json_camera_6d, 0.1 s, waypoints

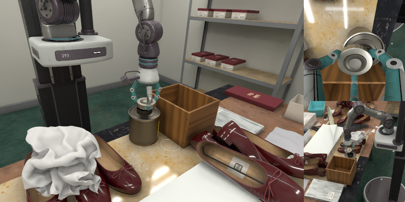R -18 4 644, -5 90 44, -18 -44 88, 58, tips 0 -34 122, 32 18 123, -31 18 123. Camera 455, 5 -90 -44
{"arm": {"position": [-0.018, 0.004, 0.644], "rotation": [-0.983, 0.036, -0.180, -0.177, -0.441, 0.880], "gripper": 0.058, "thumb": [0.000, -0.034, 0.122], "index": [0.032, 0.018, 0.123], "middle": [-0.031, 0.018, 0.123]}}

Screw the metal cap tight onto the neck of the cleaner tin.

{"arm": {"position": [-0.028, -0.003, 0.664], "rotation": [-0.981, 0.031, -0.190, -0.184, -0.443, 0.877], "gripper": 0.044, "thumb": [0.000, -0.003, 0.108], "index": [-0.008, -0.004, 0.099], "middle": [0.008, -0.004, 0.099]}}
